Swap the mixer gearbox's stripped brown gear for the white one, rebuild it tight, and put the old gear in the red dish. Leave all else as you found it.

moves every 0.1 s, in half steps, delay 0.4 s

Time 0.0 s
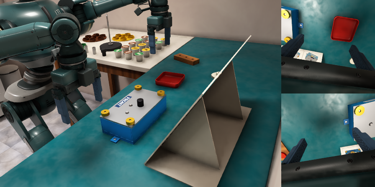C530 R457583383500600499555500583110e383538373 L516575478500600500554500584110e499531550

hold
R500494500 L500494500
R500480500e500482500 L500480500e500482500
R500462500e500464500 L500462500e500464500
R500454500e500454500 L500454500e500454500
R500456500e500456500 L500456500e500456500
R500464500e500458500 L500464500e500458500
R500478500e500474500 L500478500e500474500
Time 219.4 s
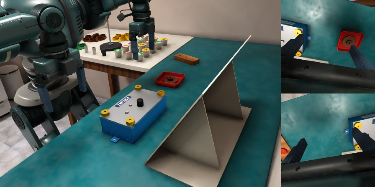C530 R445578390500600500556500583110e387531344 L500579475500600501555499584110e518524547

hold
hold
hold
hold
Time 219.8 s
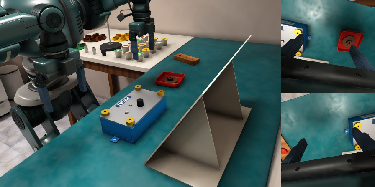C530 R445578390500600500556500583110e387531344 L500579475500600501555499584110e518524547

hold
hold
hold
hold
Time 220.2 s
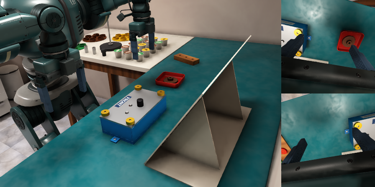C530 R445578390500600500556500583110e387531344 L500579475500600501555499584110e518524547

done
